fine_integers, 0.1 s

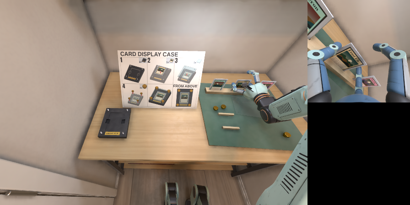R 612 -246 111, 98 1 -18, 10 -86 50, 85, tips 0 -55 147, 41 24 147, -43 25 147. Base. Camera 55 216 571, 62 5 -79, 8 -100 0
61184,-24640,11138,21099,5846,17662,8519,0,-5466,14682,4080,2351,14665,-4318,2527,14680,0,0,0

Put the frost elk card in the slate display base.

61184,-24645,11137,21097,5850,17658,8099,0,-5175,14682,3770,2202,14613,-3867,2219,14630,-2,-1,0
